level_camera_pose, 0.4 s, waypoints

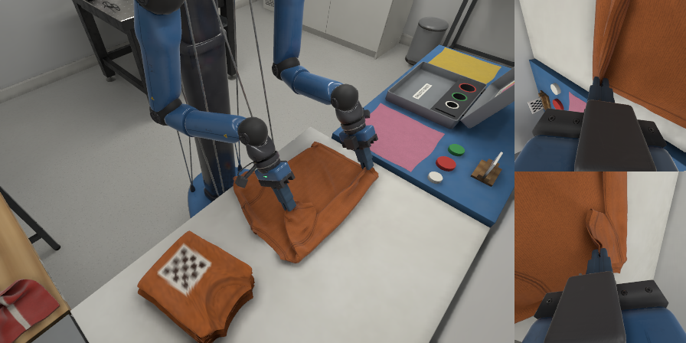R 83 686 487, 43 79 -43, 56 -61 -56, 3. L 336 699 647, 41 82 -40, -58 57 58, 4. Base. Camera 738, 0 75 66, 100 0 0
R521672372543579457556439444003 L584675412541582460442557558004 B500500500

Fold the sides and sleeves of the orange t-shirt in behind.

R519676374541582459558442443005 L583677412541582460442557558006
